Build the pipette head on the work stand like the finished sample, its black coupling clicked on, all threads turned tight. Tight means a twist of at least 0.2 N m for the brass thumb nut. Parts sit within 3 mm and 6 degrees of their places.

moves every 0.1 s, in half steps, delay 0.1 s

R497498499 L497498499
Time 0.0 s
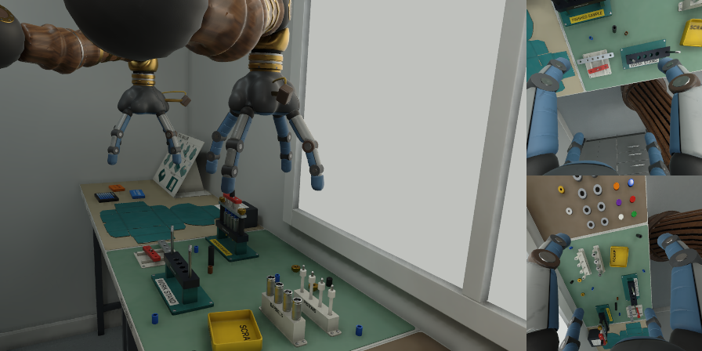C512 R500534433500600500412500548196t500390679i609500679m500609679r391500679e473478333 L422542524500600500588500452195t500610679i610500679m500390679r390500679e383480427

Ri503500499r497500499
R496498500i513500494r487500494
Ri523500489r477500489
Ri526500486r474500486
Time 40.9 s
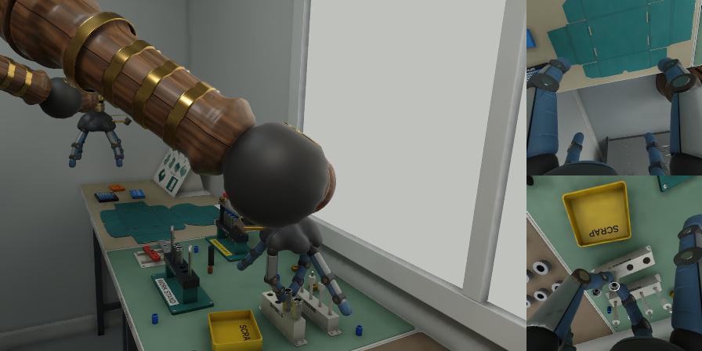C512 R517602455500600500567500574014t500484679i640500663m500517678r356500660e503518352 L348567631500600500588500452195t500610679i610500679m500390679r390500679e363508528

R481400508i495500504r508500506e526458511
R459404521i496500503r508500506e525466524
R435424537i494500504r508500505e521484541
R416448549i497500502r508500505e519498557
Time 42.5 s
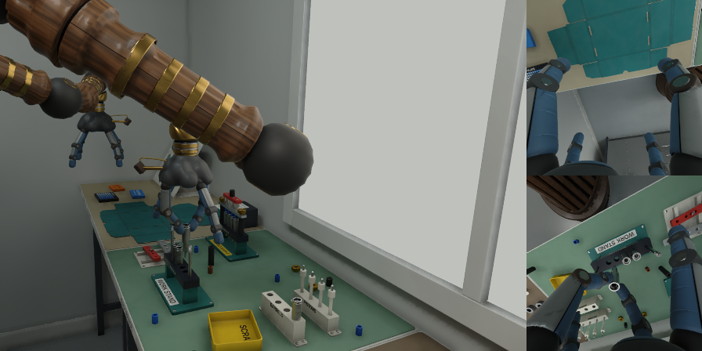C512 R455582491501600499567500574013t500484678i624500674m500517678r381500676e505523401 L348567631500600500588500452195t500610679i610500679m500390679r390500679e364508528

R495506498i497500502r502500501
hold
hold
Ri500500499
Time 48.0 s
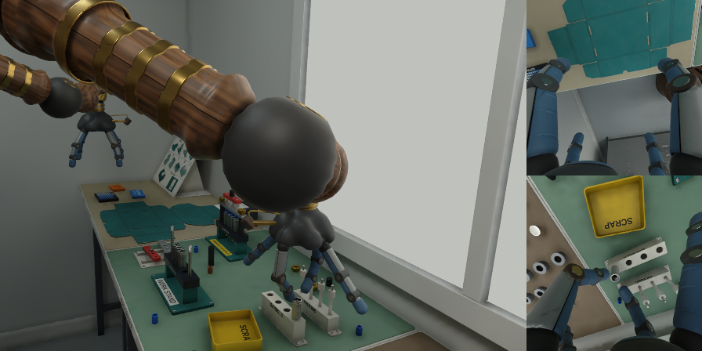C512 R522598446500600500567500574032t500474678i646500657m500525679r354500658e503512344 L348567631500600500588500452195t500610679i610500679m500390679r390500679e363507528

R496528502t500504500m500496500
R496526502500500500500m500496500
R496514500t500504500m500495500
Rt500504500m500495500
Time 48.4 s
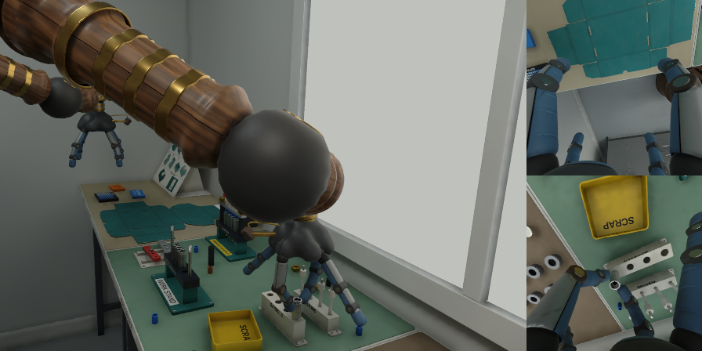C512 R522605447500600500567500574025t500478678i646500658m500522679r354500658e502515345 L348567631500600500588500452195t500610679i610500679m500390679r390500679e363507528

R497498499500500500500t500504500m500495500
Rt500504500m500495500
R497498499t500504501m500499500
R497494499t500501500m500499499
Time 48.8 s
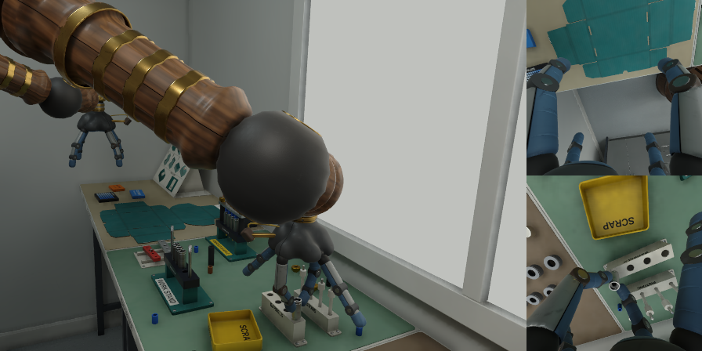C512 R522605447500600500567500574016t500482679i646500658m500518680r354500658e501515345 L348567631500600500588500452195t500610679i610500679m500390679r390500679e363507528

R497472499t500503497i499500501m500492495r501500501
R497448499t500508494i495500504m500484491r505500504e514476503
R491434504t500512493i492500507m500481489r509500507e517470506
R481428508i492500506m500483491r508500507e516472508
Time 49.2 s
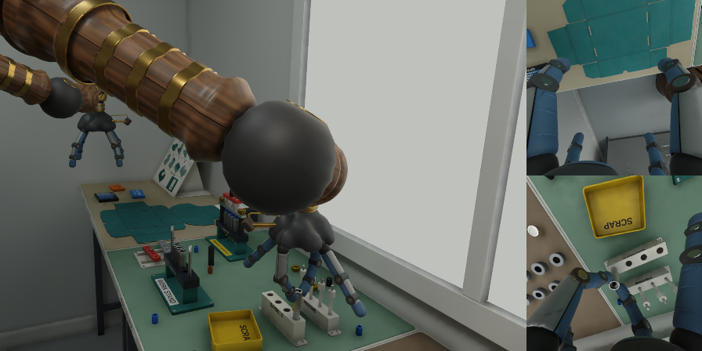C512 R522597447500600500567500574014t500483678i643500660m500516678r357500661e503513345 L348567631500600500588500452195t500610679i610500679m500390679r390500679e363507528

R458430524i492500506r508500506e519480520
R433436538i492500506r508500506e521488535
R422440547i492500505r508500506e521494547
R418442548i492500505r508500505e522496554
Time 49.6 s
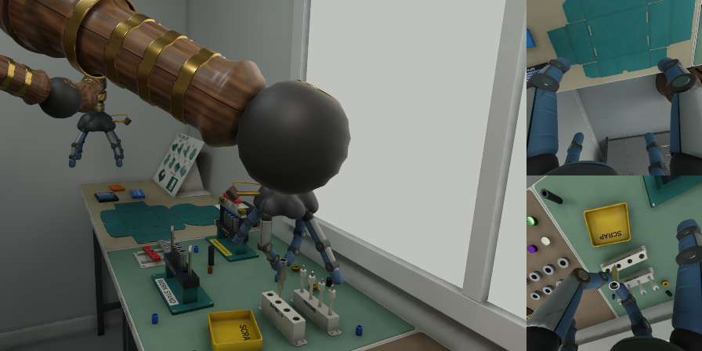C512 R512583453500600500567500574013t500483678i634500667m500516678r367500668e506508347 L348567631500600500588500452195t500610679i610500679m500390679r390500679e363508528

R416444549i492500505e523496562
R416446549i492500505r502500501
R416446549i492500504r504500502
R414448550m500484491r505500503
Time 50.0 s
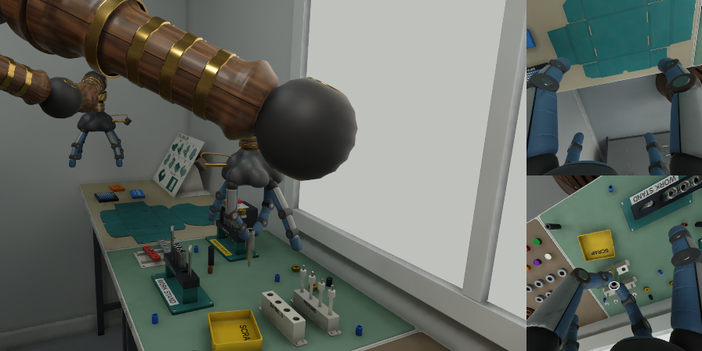C512 R494571464500600500568500574013t500483678i624500674m500516678r373500672e510507359 L348567631500600500588500452195t500610679i610500679m500390679r390500679e363507528

R414452550e527470588
R411460551i496500502r504500502e532450595
R412474553e518474598
R412492553e501506599
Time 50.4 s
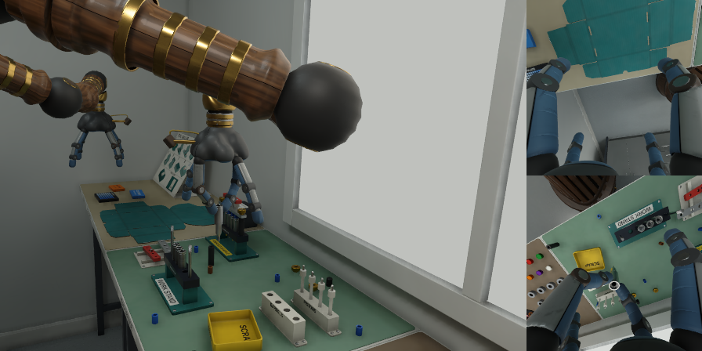C512 R475562475501600500568500574013t500483678i618500676m500516678r379500675e516501377 L348567631500600500588500452195t500610679i610500679m500390679r390500679e363507528

R419520546e490524586
R433546538i499500500r502500500e484536567
R452574526e480544541
R469588515r502500501e478546520
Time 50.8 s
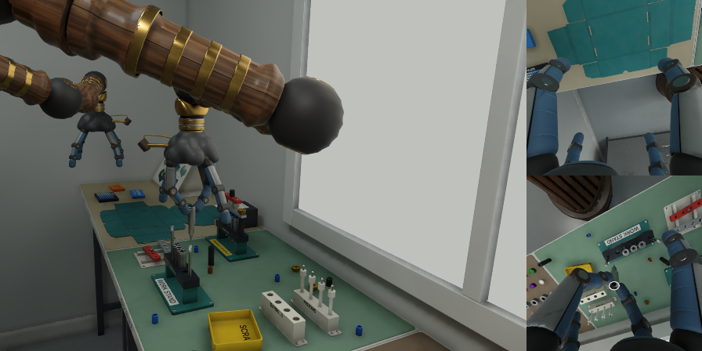C512 R459569485500600499567500574013t500483678i616500677m500516678r382500676e514505395 L348567631500600500588500452195t500610679i610500679m500390679r390500679e364508528

R483580505r503500501
R494560500
R499532498
R497510499
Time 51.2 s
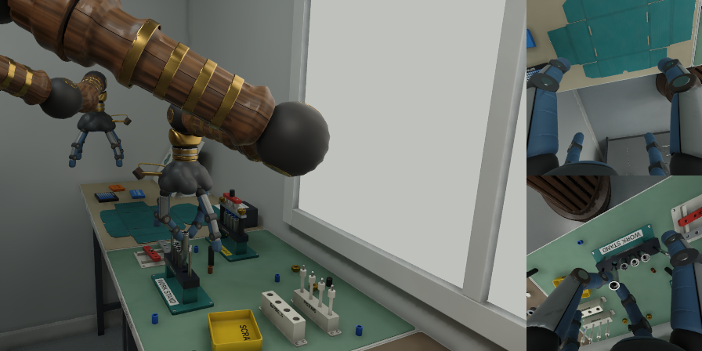C512 R456585486500600499567500574013t500483678i615500677m500516678r385500677e510514397 L348567631500600500588500452195t500610679i610500679m500390679r390500679e364508528

hold
hold
hold
R501512497499500498500
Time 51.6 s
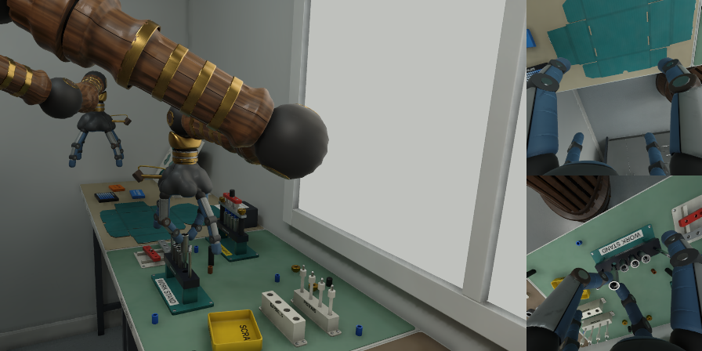C512 R456585486500600500567500574013t500483678i615500677m500516678r385500677e510515397 L348567631500600500588500452195t500610679i610500679m500390679r390500679e364508528

R501528497
R499540498
R499544498e491512506
R497544499
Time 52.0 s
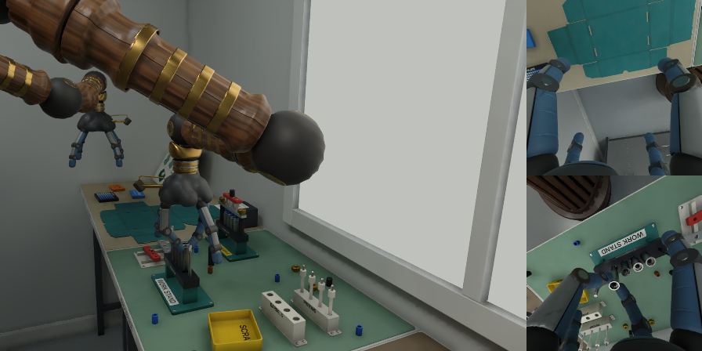C512 R456592486500600499567500574013t500483678i615500677m500516678r385500677e508517396 L348567631500600500588500452195t500610679i610500679m500390679r390500679e364508528

R497536499
R497520499
R499504498499500498500
Rm499485492
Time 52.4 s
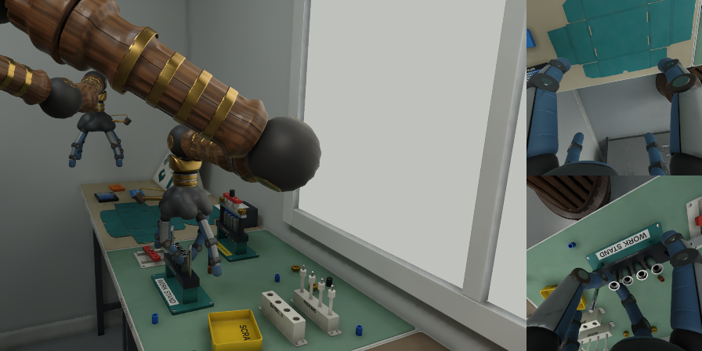C512 R456599486501600499567500574013t500483678i615500677m501516678r385500677e507519396 L348567631500600500588500452195t500610679i610500679m500390679r390500679e364507528

hold
R499502498t500509495m499489494
R499500498t500503498m500496498
R499498498t500499500m500501500
Rt500499500m500501500
Rt500498500m500502500
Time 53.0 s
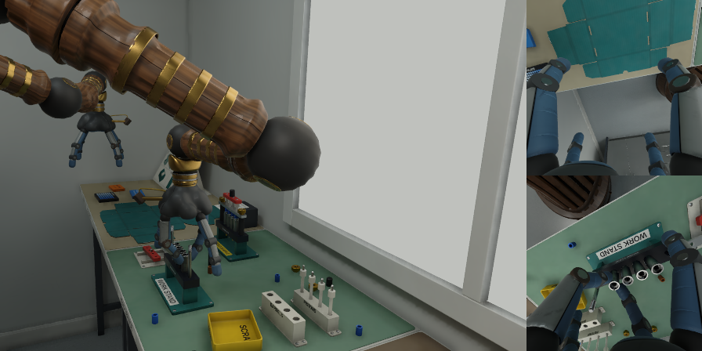C512 R456599486501600499567500574017t500481678i615500677m501518678r385500677e507519397 L348567631500600500588500452195t500610679i610500679m500390679r390500679e364507528

Rt500498500m500502500
R499494498t500497500m500503500
R497480499
R497460497500498500500t500499500i514500493m500503500r486500493
R494440491500494500500i517500491r483500491
